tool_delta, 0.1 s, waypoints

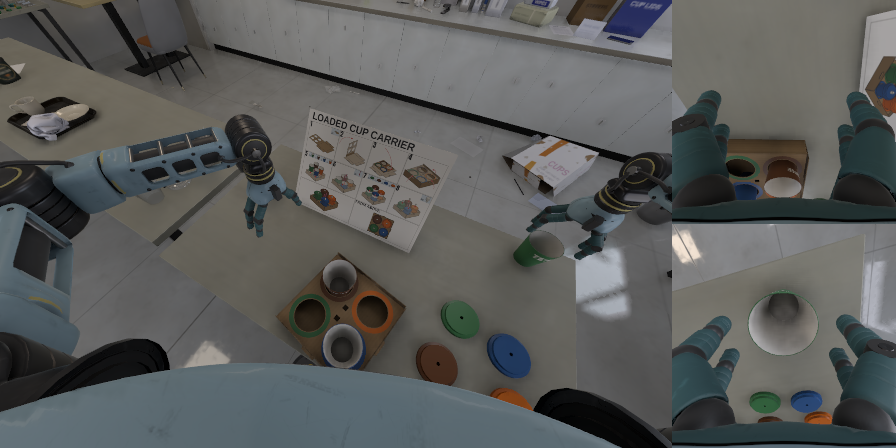R 564 506 298, 0 100 0, 72 0 -69, 96, tips 18 -56 131, 19 56 131, -19 56 131, -19 -56 131. L -159 482 357, 0 100 0, 66 0 75, 112, tips 18 66 131, 19 -66 131, -19 -66 131, -19 66 131. Base. Head 6 56. Camera 632, 0 83 55, 100 0 0

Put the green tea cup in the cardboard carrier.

R498499514500500500484t500513500i500489500m500488500r500511500 L500500500t500500500i500500501m500500500r500500500 B500500500 E499500
